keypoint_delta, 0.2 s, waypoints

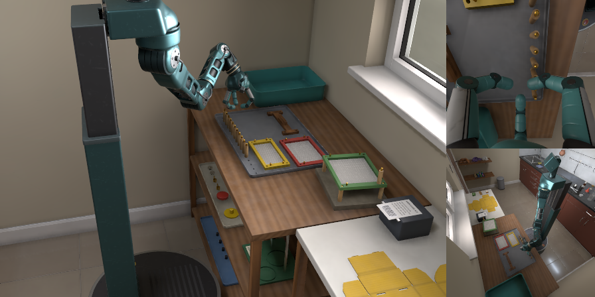R 62 956 1902, 2 100 -1, -95 2 32, 27, tips 0 -23 136, 19 11 136, -19 11 136. Base. Camera 1056, 0 52 85, 100 0 0

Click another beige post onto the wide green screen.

R462512538516498495508503498t500500501i500500500m500501500 B500500500
